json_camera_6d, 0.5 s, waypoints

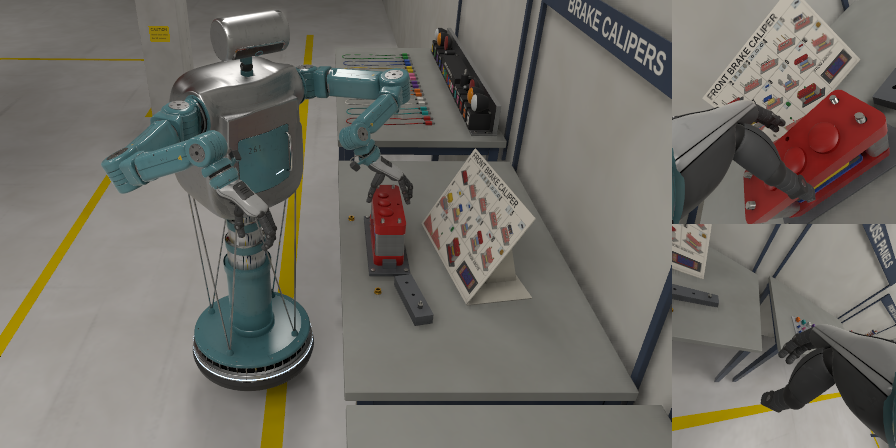R -182 31 1375, -1 85 53, 82 31 -48, 59, tips 15 10 125, 24 84 125, 6 84 125. L 156 -74 1834, -1 84 54, -100 0 -1, 96, tips 15 10 123, 24 -104 125, 6 -104 125. Base. Camera 1074, 1 -85 -53
{"right": {"position": [-0.182, 0.031, 1.375], "rotation": [0.570, -0.432, 0.699, 0.822, 0.309, -0.479], "gripper": 0.059, "thumb": [0.015, 0.010, 0.125], "index": [0.024, 0.084, 0.125], "middle": [0.006, 0.084, 0.125]}, "left": {"position": [0.156, -0.074, 1.834], "rotation": [0.003, 0.538, -0.843, -1.000, -0.004, -0.006], "gripper": 0.096, "thumb": [0.015, 0.010, 0.123], "index": [0.024, -0.104, 0.125], "middle": [0.006, -0.104, 0.125]}, "base": [0.000, 0.000, 0.000]}

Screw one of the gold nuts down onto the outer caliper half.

{"right": {"position": [-0.182, 0.031, 1.375], "rotation": [0.567, -0.434, 0.700, 0.824, 0.306, -0.477], "gripper": 0.060, "thumb": [0.015, 0.010, 0.125], "index": [0.024, 0.084, 0.125], "middle": [0.007, 0.084, 0.125]}, "left": {"position": [0.146, -0.104, 1.817], "rotation": [-0.148, 0.534, -0.833, -0.989, -0.087, 0.121], "gripper": 0.070, "thumb": [0.015, -0.008, 0.124], "index": [0.024, -0.090, 0.125], "middle": [0.006, -0.090, 0.125]}, "base": [0.000, 0.000, 0.000]}
